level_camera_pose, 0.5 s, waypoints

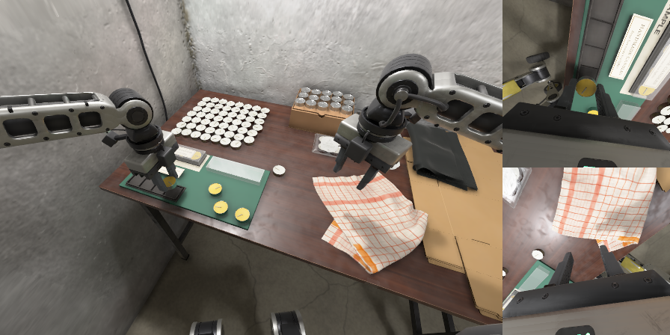R 217 348 283, 0 100 0, 61 0 -80, 50. L -216 422 325, 3 100 -3, 34 2 94, 36. Base. Head -6 49. Camera 1238, 0 75 66, 100 0 0
R554587321500600500561500420050 L446605331503600497534502594036 B500500500 E500500

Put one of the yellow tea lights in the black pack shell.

L445610332500600500534500594032
